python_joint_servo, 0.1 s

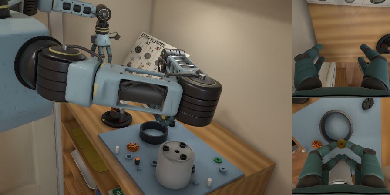R joints 82 56 -87 105 -96 88 -94, 468 -236 107, 0 -1 -100, 80 -60 0, 17, tips 19 -16 131, 19 17 131, -19 7 130, -19 -4 131. L joints 105 33 -112 68 -73 82 -77, 584 233 160, 0 0 -100, -31 -95 0, 91, tips 18 53 131, 19 -54 131, -19 -53 131, -19 53 131. Torso joints 759. Base. Camera -208 -672 577, 71 55 -44, 65 -75 10
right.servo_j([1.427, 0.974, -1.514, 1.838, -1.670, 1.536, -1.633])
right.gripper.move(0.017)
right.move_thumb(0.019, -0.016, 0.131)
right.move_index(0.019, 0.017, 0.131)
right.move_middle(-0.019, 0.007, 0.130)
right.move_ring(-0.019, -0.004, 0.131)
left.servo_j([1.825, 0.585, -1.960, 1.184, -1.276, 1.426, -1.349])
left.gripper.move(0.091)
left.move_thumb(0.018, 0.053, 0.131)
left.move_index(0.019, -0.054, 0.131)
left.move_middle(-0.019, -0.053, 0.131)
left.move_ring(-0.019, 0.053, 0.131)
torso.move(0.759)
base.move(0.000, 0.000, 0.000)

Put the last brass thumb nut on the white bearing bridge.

right.servo_j([1.446, 0.872, -1.508, 1.832, -1.663, 1.555, -1.930])
right.gripper.move(0.002)
right.move_thumb(0.019, -0.005, 0.127)
right.move_index(0.019, 0.001, 0.124)
right.move_middle(-0.019, -0.008, 0.124)
right.move_ring(-0.019, 0.011, 0.123)
left.servo_j([1.823, 0.585, -1.961, 1.184, -1.277, 1.424, -1.349])
left.move_middle(-0.019, -0.053, 0.132)
left.move_ring(-0.019, 0.053, 0.132)
torso.move(0.760)
